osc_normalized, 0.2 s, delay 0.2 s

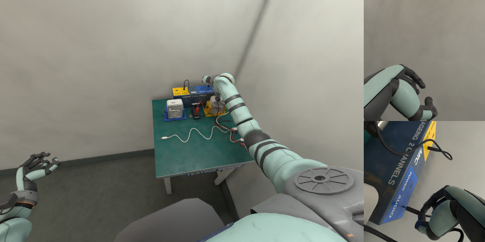R 680 -441 946, 53 -63 -56, 78 62 4, 0, tips 15 32 91, 16 45 93, 5 38 52. L 439 278 970, 70 -69 -19, -71 -71 -4, 12, tips 14 -22 91, 15 -56 92, 5 -36 62. Base. Head -21 45. Camera 121 -29 1386, 58 -26 -77, -36 -93 4

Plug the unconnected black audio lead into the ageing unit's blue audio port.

[0.000, 0.000, 0.000, 0.000, 0.000, 0.000, 1.00, 0.004, 0.026, -0.022, 0.004, -0.022, -0.023, 0.000, 0.000, 0.000, 0.000, 0.000, 0.000, 0.000, 0.000, 0.000, 0.71, 0.000, 0.000, 0.000, 0.000, 0.000, 0.000, 0.000, 0.000, 0.000, 0.000, 0.000, 0.000, 0.000, 0.000]
